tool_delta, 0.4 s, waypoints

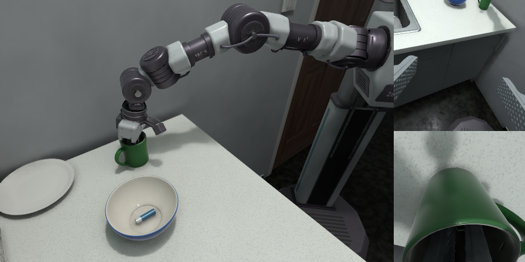R -189 511 538, -17 98 -5, -13 -7 -99, 12. L 644 250 418, -87 49 -2, -3 -1 100, 104. Camera 536, 0 62 79, 100 -1 0

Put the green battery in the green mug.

R499500500500500499515 L500500500500500500500
